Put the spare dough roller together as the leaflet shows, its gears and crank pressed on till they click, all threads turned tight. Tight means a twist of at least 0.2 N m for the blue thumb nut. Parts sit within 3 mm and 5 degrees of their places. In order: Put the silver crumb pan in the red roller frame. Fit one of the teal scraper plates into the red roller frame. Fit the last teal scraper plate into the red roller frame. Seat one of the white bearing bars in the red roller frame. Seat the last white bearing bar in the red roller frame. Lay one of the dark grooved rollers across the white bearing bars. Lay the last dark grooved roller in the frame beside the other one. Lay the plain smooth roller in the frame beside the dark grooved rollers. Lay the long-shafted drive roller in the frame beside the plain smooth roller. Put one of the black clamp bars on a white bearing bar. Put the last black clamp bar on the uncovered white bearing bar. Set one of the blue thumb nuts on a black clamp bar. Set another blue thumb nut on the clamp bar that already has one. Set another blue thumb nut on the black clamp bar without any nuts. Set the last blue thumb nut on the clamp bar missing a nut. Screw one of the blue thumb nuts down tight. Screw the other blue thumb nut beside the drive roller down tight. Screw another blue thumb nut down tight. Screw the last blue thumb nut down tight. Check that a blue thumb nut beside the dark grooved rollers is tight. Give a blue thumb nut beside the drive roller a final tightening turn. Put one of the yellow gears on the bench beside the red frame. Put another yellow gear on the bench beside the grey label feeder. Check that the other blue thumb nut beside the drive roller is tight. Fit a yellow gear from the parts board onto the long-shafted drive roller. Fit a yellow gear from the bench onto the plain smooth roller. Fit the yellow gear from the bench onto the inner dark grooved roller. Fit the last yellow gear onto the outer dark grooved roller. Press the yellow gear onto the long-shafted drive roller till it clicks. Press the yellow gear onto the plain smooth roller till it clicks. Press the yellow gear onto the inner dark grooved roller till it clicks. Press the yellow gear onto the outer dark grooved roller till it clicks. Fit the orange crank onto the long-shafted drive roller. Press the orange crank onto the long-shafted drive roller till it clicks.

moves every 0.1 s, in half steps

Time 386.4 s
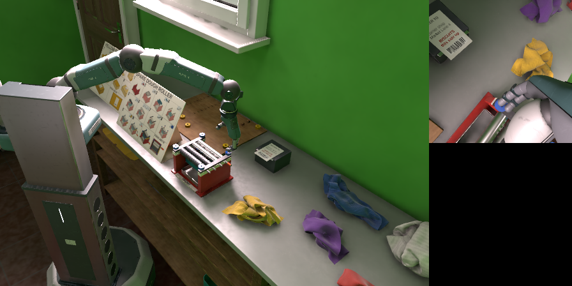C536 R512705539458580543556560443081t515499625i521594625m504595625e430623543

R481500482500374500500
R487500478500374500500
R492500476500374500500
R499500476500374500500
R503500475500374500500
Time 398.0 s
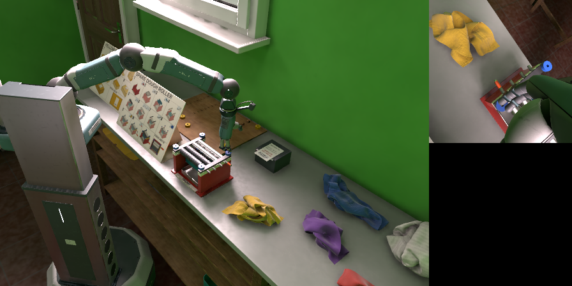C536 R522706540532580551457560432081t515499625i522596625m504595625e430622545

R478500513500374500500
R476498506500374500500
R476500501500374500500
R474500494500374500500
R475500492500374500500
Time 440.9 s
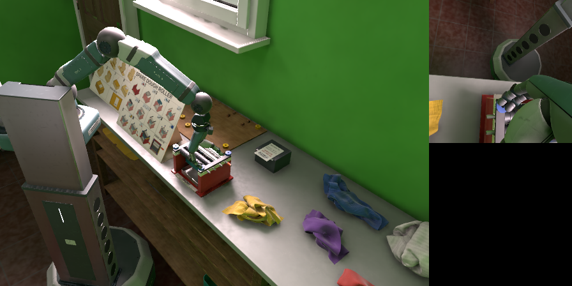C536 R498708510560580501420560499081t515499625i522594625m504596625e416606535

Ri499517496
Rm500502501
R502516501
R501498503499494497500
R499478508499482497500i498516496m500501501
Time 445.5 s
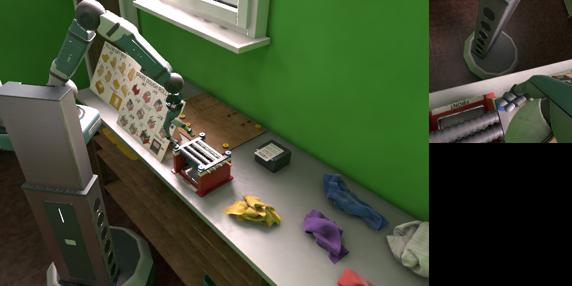C536 R471706539558580482424560524080t515499625i521594626m504595626e397588550

R500510500
R500516500499510502500
R494514493499550502500
R489508485500596500500
R483506483500620500500i500504499
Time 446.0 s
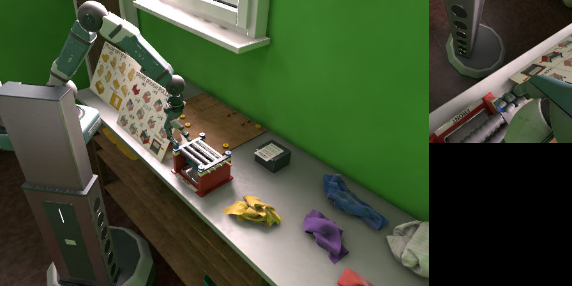C536 R469708537544580459441560554078t515499625i521590626m504593625e399589550

R480504486500626500500i500505499
R476504491500628500500i500506499
R474504494500628500500i500506499
R474504501500628500500i500507499m500502500
R476504508500628500500
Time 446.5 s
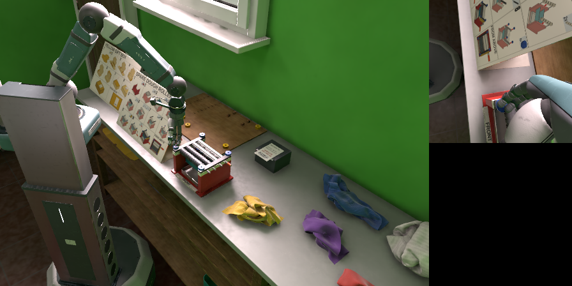C536 R460708535482580442523560576079t515499625i521592625m504594625e400590549

R478504513500628500500i500507499
R480504518500628500500i501508499
R485504522500628500500m499502500
R491504524500628500500i501509499
R496504526500626500500
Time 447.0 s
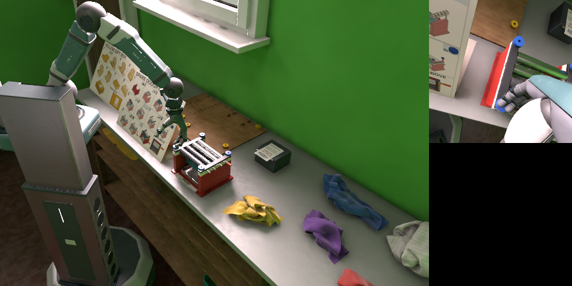C536 R455708541442580484577560521079t515499625i521592626m504594625e399589548

R503504527499628502500i501510499m500502501
R510506525499628502500
R515506523499628502500
R519506518499626502500i501511498
R522506515499626502500
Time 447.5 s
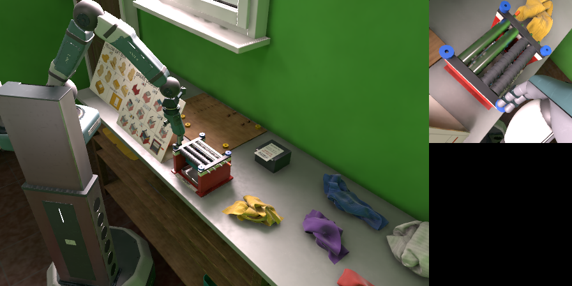C536 R459707549466580549546560435079t515499625i521592626m504594626e397588548

R524506509499628502500i501511497
R526506504500628500500i502512497m501502500
R527506498500628500500
R526506493499628502500
R522506487499628502500m500502499
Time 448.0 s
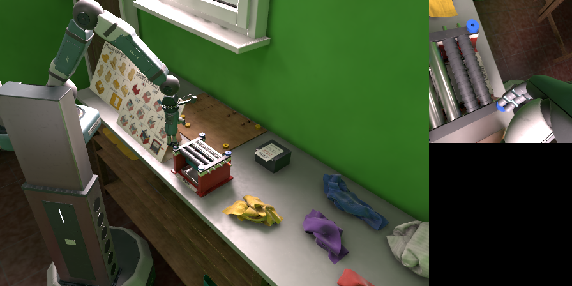C536 R468707549529580552460560431081t515499625i521595625m505595626e396588550

R520508482500626500500m500501499
R513508477500626500500i501510498
R509504476500620500500m500499500
R507496483500578500500
R502486494500524500500
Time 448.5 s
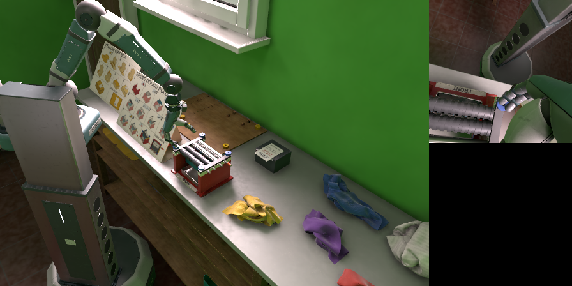C536 R472707543559580510421560487083t515499625i522600624m504595625e397588550

R495484509500456500500
R493490519500406500500i500498501
R489498522500380500500i499492502
R486500520500374500500i499491502
R481500516500374500500
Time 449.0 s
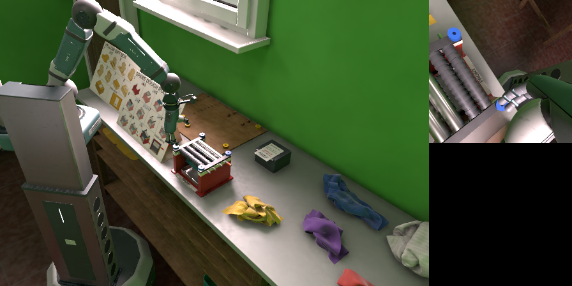C536 R468705549530580552460560431081t515499625i521596625m504595625e395587550

R477498510500374500500
R474498505500374500500
R476500501500374500500
R476500495500374500500
R476500489500374500500
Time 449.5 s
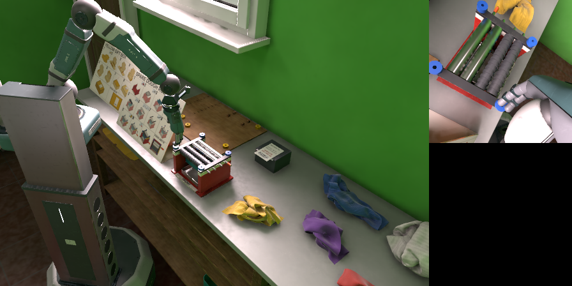C536 R460705550472580553537560429081t515499625i521595626m504595625e395587549

R479500483500374500500
R482500480500374500500
R489500479500374500500
R494500476500374500500
R499500476500374500500
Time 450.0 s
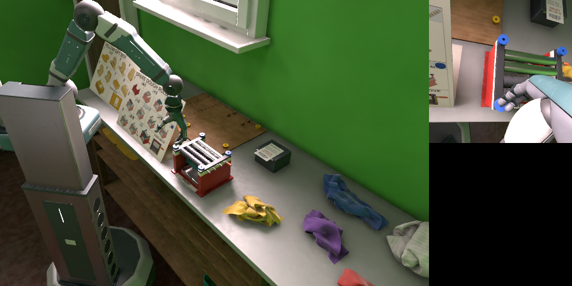C536 R455705542440580492579560511081t515499625i521595626m504595625e397588548

R503500475500374500500
R511500476500374500500
R515500478500374500500
R519500484499374502500
R521500489499374502500
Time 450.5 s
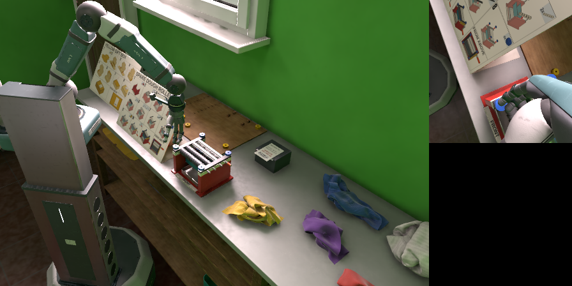C536 R459705535475580445533560573081t515499625i521595626m504595625e399589549

R524500494500374500500
R526500499500374500500
R526502506500374500500
R524504509500374500500
R520504514500374500500
